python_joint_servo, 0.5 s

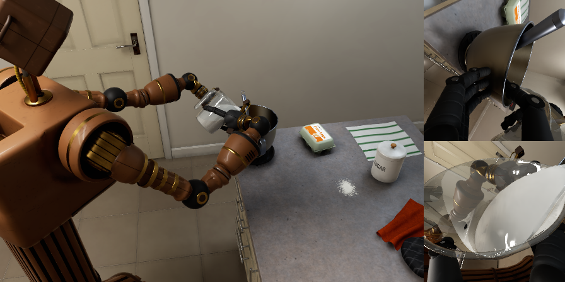R joints 31 24 79 98 -94 76, 616 -199 267, 10 96 -26, 54 -27 -80, 107, tips 0 -61 146, 23 70 147, 0 63 147, -23 59 146. L joints 60 -19 27 44 -67 104, 737 -171 177, 14 -81 -57, 10 -56 82, 19, tips 0 19 145, 23 -16 147, 0 -17 146, -23 -12 146. Torso joints 893. Camera -360 -1019 1193, 58 51 -64, 62 -78 -5
right.servo_j([0.539, 0.423, 1.386, 1.706, -1.640, 1.332])
right.gripper.move(0.107)
right.move_thumb(0.000, -0.061, 0.146)
right.move_index(0.023, 0.070, 0.147)
right.move_middle(0.000, 0.063, 0.147)
right.move_ring(-0.023, 0.059, 0.146)
left.servo_j([1.046, -0.328, 0.463, 0.765, -1.170, 1.815])
left.gripper.move(0.019)
left.move_thumb(0.000, 0.019, 0.145)
left.move_index(0.023, -0.016, 0.147)
left.move_middle(0.000, -0.017, 0.146)
left.move_ring(-0.023, -0.012, 0.146)
torso.move(0.893)

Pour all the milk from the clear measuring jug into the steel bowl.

right.servo_j([0.565, 0.417, 1.326, 1.758, -1.662, 1.418])
right.gripper.move(0.092)
right.move_thumb(0.000, -0.031, 0.146)
right.move_index(0.023, 0.059, 0.150)
right.move_middle(0.000, 0.046, 0.150)
right.move_ring(-0.023, 0.038, 0.148)
left.servo_j([1.039, -0.327, 0.472, 0.772, -1.170, 1.810])
left.gripper.move(0.004)
left.move_thumb(0.000, 0.011, 0.142)
left.move_index(0.023, -0.012, 0.146)
left.move_middle(0.000, -0.017, 0.145)
left.move_ring(-0.023, -0.008, 0.145)
